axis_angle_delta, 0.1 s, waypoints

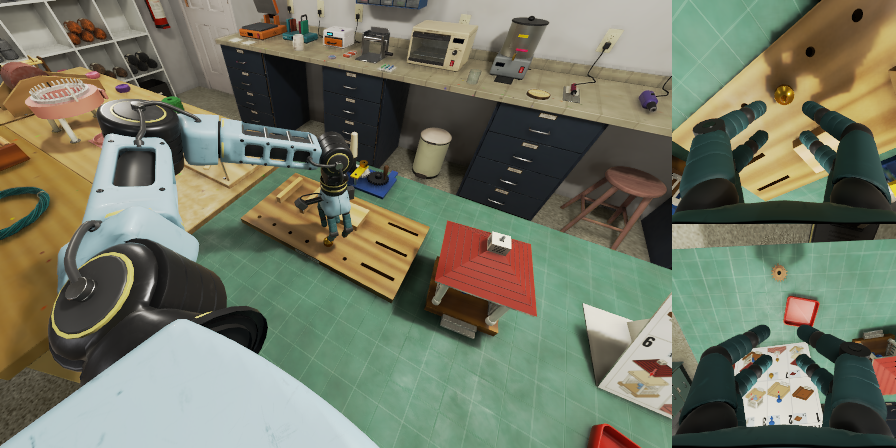R 379 -368 320, 0 0 -100, -17 99 0, 26, tips 19 -22 131, 19 21 131, -19 22 131, -19 -21 131. L 433 364 84, 0 0 -100, 44 90 0, 35, tips 19 26 131, 19 -26 131, -19 -26 131, -19 26 131. Base. Camera 111 54 589, 49 46 -74, 68 -73 0

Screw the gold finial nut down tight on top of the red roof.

right position: 0.0 0.0 0.0; rotation: -0.91 0.40 -0.07 0.5; gripper: 2.6; index: 0.0 0.0 0.0; middle: 0.0 0.0 0.0; ring: 0.0 -0.1 0.0
left position: 0.0 -0.1 -1.0; rotation: -0.97 0.21 0.08 0.3; gripper: 3.5; thumb: 0.0 0.0 0.0; index: 0.0 0.0 0.0; middle: 0.0 0.0 0.0; ring: 0.0 0.0 0.0
base: 0.0 0.0 0.0
